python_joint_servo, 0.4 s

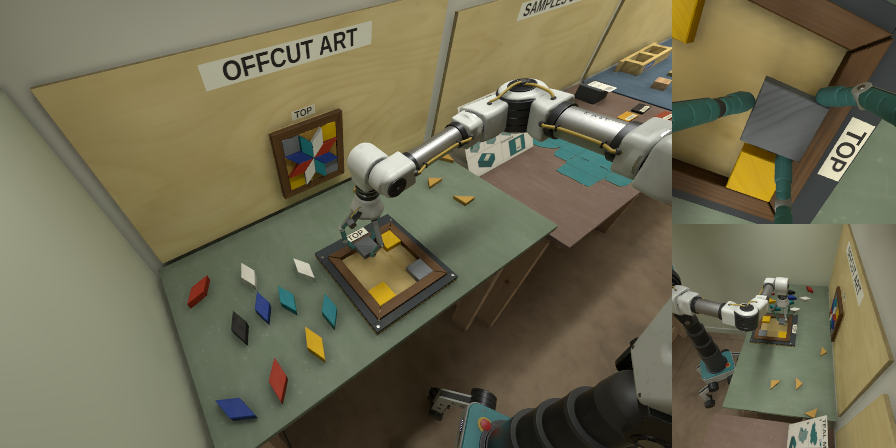R joints 84 43 -97 101 83 -80 95, 590 -200 72, 0 0 -100, 81 -58 0, 58, tips 0 -33 199, 33 17 199, -32 18 199. Torso joints 433. Base. Camera 379 344 788, 34 -60 -73, -89 -45 -5
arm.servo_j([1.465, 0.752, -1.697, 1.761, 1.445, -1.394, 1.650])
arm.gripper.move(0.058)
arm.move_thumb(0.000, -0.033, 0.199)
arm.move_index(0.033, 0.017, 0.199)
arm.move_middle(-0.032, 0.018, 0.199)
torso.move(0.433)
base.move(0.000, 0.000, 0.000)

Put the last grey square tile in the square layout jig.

arm.servo_j([1.436, 0.687, -1.693, 1.722, 1.420, -1.376, 1.843])
arm.gripper.move(0.044)
arm.move_thumb(0.000, -0.032, 0.198)
arm.move_index(0.027, 0.015, 0.198)
arm.move_middle(-0.026, 0.017, 0.198)
